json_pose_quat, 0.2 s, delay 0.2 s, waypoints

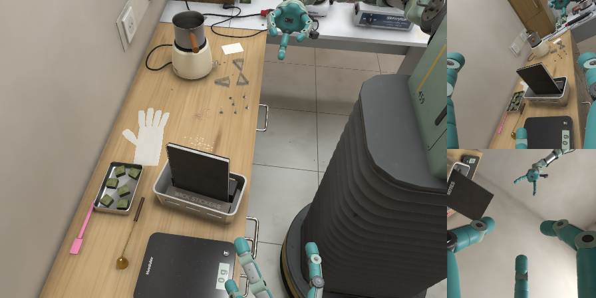R 397 -215 305, 10 100 0, -8 1 100, 61, tips 0 -45 147, 30 17 147, -30 18 147. L 415 361 326, 40 -91 -7, -91 -40 -10, 142, tips 0 82 147, 71 -41 147, -71 -41 147. Camera 448 534 836, 8 -59 -80, -99 -14 0
{"right": {"position": [0.397, -0.215, 0.305], "rotation": [0.062, 0.008, 0.708, 0.704], "gripper": 0.061, "thumb": [0.000, -0.045, 0.147], "index": [0.030, 0.017, 0.147], "middle": [-0.030, 0.018, 0.147]}, "left": {"position": [0.415, 0.361, 0.326], "rotation": [0.341, 0.591, -0.431, 0.590], "gripper": 0.142, "thumb": [0.000, 0.082, 0.147], "index": [0.071, -0.041, 0.147], "middle": [-0.071, -0.041, 0.147]}}

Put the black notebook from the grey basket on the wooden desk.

{"right": {"position": [0.441, -0.130, 0.297], "rotation": [0.220, -0.320, 0.724, 0.571], "gripper": 0.031, "thumb": [0.000, -0.026, 0.144], "index": [0.012, 0.006, 0.141], "middle": [-0.011, 0.007, 0.141]}, "left": {"position": [0.415, 0.362, 0.326]}}
